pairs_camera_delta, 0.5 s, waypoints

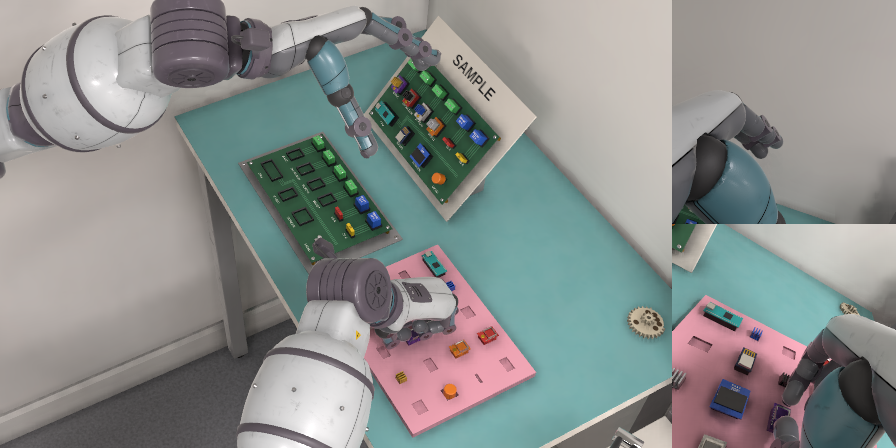R 119 166 1348, 1 60 80, 93 -29 21, 4, tips 24 41 133, 27 75 135, 8 55 93. L 70 -148 1061, 70 63 34, -51 78 -37, 119, tips 21 14 152, 30 -130 154, 6 -130 154. Base. Camera 1988, 0 -64 -77

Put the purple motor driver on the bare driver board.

R: position x=+0 y=+3 z=+4 rotation rx=+0.1 ry=+0.0 rz=+0.0 grip=-4 thumb thumb_x=+0 thumb_y=+4 thumb_z=+0 index index_x=+0 index_y=-5 index_z=+0 middle middle_x=+0 middle_y=+0 middle_z=+0 | L: position x=+0 y=+0 z=+0 thumb thumb_x=+0 thumb_y=+0 thumb_z=+0 index index_x=+0 index_y=+0 index_z=+0 middle middle_x=+0 middle_y=+0 middle_z=+0 | base forward=+0 left=+0 turn_left=+0.0
